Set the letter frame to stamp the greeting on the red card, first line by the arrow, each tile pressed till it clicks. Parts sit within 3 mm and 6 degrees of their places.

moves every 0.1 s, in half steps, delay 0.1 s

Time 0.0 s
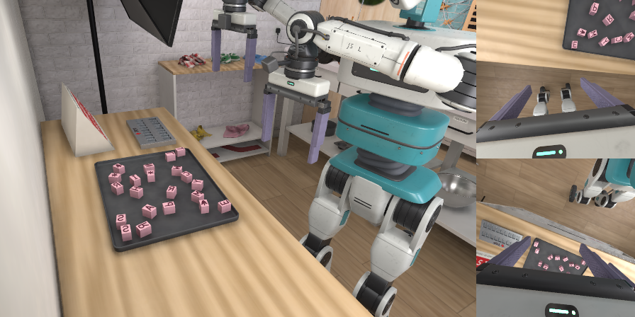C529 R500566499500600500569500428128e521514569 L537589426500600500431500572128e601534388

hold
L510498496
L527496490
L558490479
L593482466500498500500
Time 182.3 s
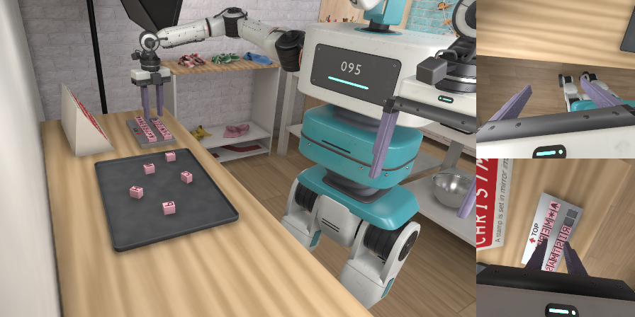C529 R430620541499600500575500566042e501536559 L579575365500600500431500572128e640533329

R517500364500424500500
R517502364500424500500
R517500364499424499500
R517500364499424499500
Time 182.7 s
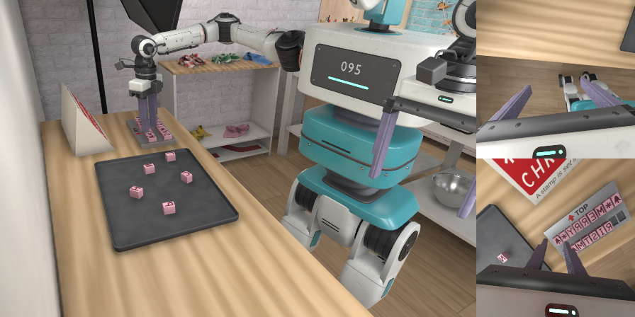C529 R434619508500600501521499598042e493542553 L579575365500600500431500572128e640533329

R517500364500426500500
R519500366500426500500e445536428
R517500367499424499500
R516500366497424500500
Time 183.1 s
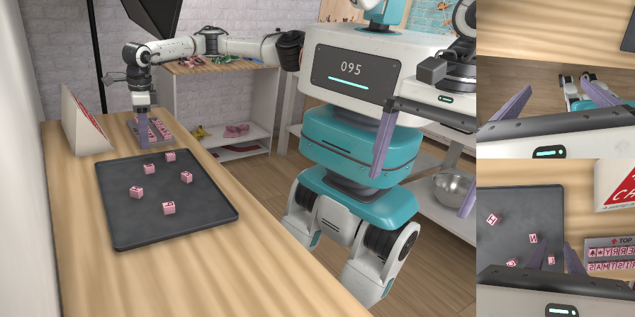C529 R437619479500600501464499593042e481551539 L579575365500600500431500572128e640533329

R517504364499426499500
R516506374500430500500
R513510391499440501500
R513516417499452501500
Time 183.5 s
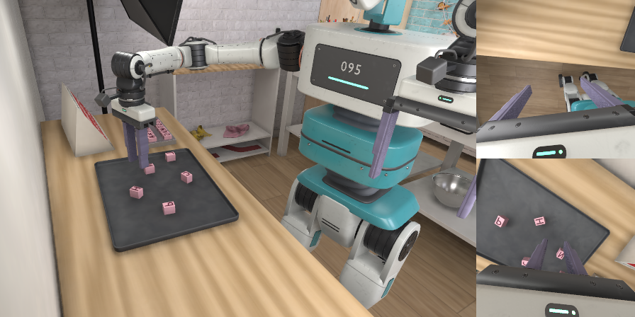C529 R440620450501600501420500560042e471558518 L579575365500600500431500572128e640533329

R509520441499466501500
R504520465499480501500
R501518482499490499500
R501512493499496499500
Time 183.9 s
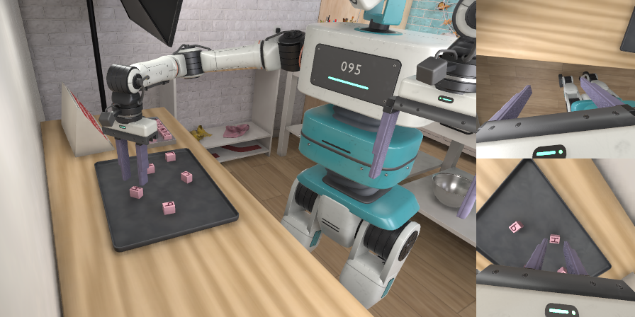C529 R442624436500600501406500535042e469561506 L579575365500600500431500572128e640533329

R500506497
hold
hold
R500512500
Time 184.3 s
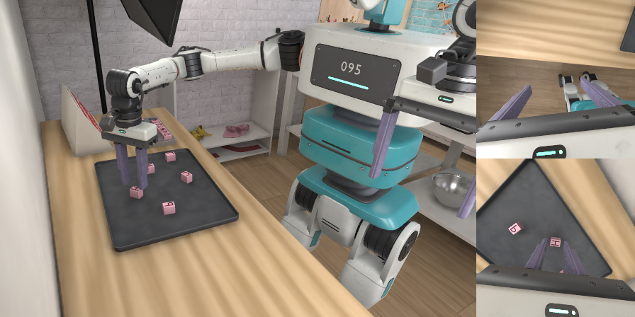C529 R442625434500600500406500534042e469561505 L579575365500600500431500572128e640533330

R500524500
R501526501
R500522500
R500514500
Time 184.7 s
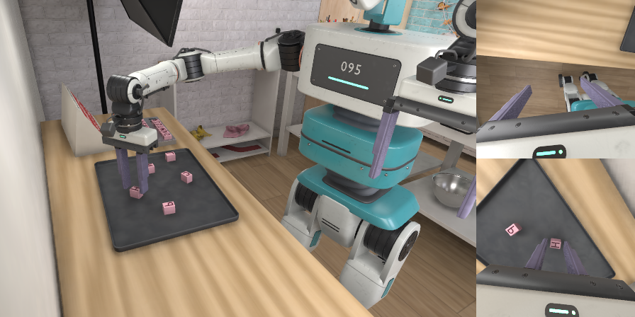C529 R442629434501600500406500534042e469563505 L579575365500600500431500572128e640533329

R500508500500500500460
R500502500500500500460
R500500500500500500460
R500500500499500501468
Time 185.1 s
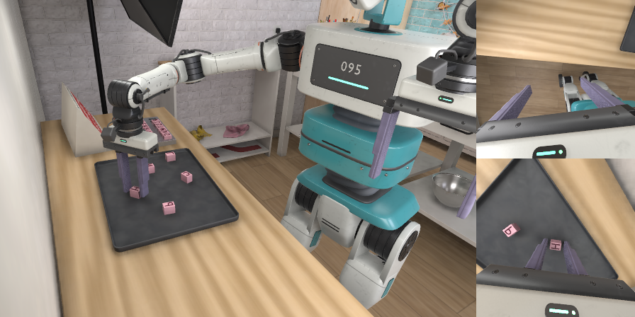C529 R442631435501600500406500534042e469563505 L579575365500600500431500572128e640533329

R500496500
R500480500500500500500
R499462501
R499454507500504500500
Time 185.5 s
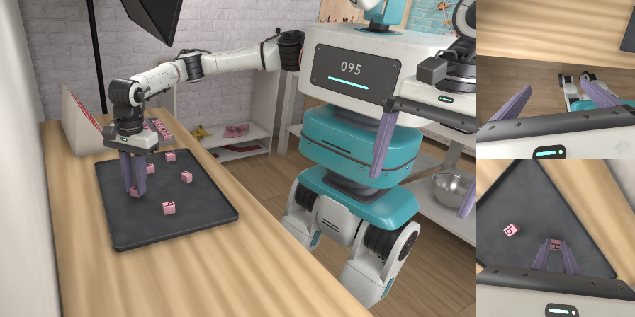C529 R443630435500600500406500534027e469563505 L579575365500600500431500572128e640533329

R497454517500510500500
R494464540501520499500
R491476562501534499500
R487486589500548500500
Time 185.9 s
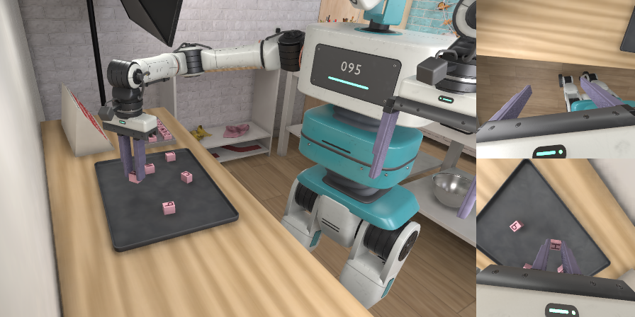C529 R442620439500600500409500541027e469559509 L579575365500600500431500572128e640533330

R484494609500558500500
R483498622500564500500
R483500627501568499500
R481500629501570499500
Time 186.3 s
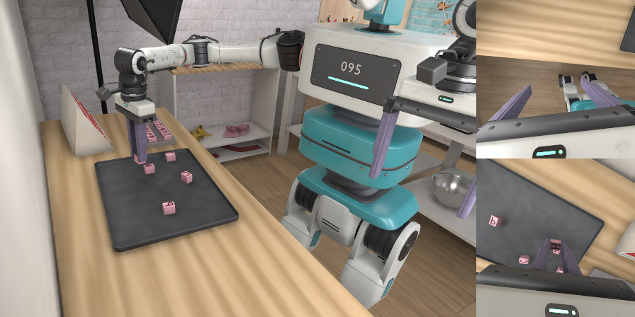C529 R439618462499600500434500575027e475555528 L579575365500600500431500572128e640533329

R481500629501570499500
R480500630500568500500
R480500630500568500500
R481500629501570499500
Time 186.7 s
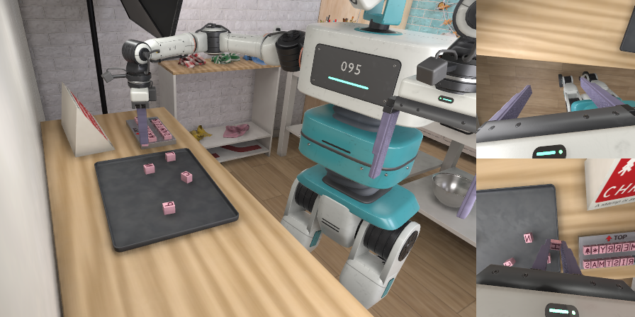C529 R435618486500600500475500597027e486548546 L579575365500600500431500572128e640533330

R481500629503570500500
R481498629501568501500
R480500630501568501500e538480530
R480500630500568500500
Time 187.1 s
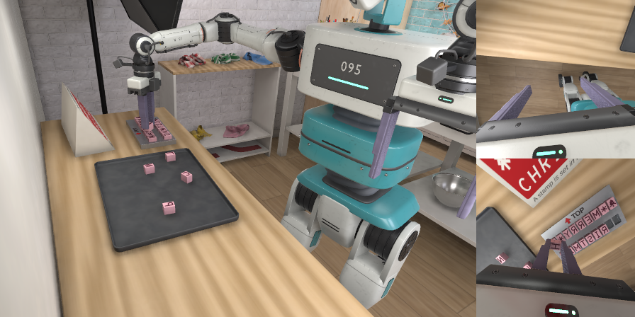C529 R431618518500600500534500594027e496540555 L579575365500600500431500572128e640533330

R480502624500568500500
R484506612503560500500
R487510595503550500500
R490514569501536501500
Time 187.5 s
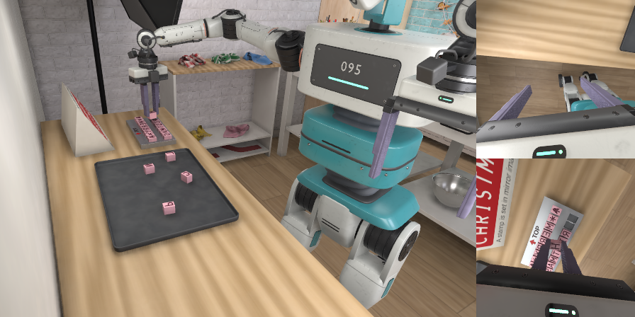C529 R427619545500600499575500566027e500538558 L579575365500600500431500572128e640533330

R493518547501524501500
R496516524503514500500
R497512511
R499508504500502500500
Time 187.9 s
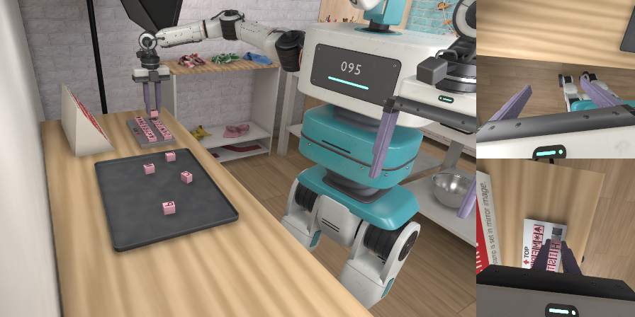C529 R426622556500600500587500549027e499538558 L579575365500600500431500572128e640533330

hold
hold
hold
R500510500
